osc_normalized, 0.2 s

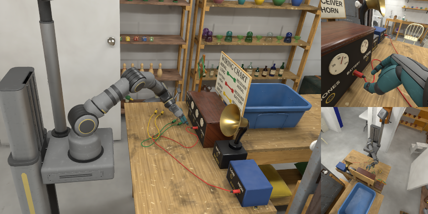R 560 214 78, 60 3 -80, 5 -100 0, 14, tips 13 20 104, 13 58 105, 5 37 63. Base. Camera 167 -993 847, 18 86 -48, 98 -17 6

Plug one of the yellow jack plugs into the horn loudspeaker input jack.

[-0.114, 0.185, 0.031, 0.001, -0.003, 0.295, 0.65, 0.000, 0.000, 0.000, 0.000, 0.000, 0.000, 0.000, 0.000, 0.000, 0.000, 0.000, 0.000]
